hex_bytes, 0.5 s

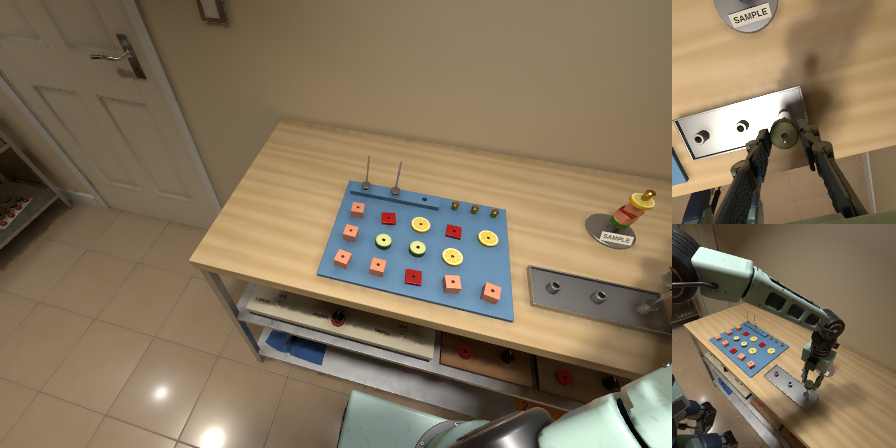R 652 528 291, 0 100 0, 97 0 -26, 38. Base. Camera 659, 0 78 63, 100 0 0

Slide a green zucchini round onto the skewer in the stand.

8067F5AF4800800800BC7800800800
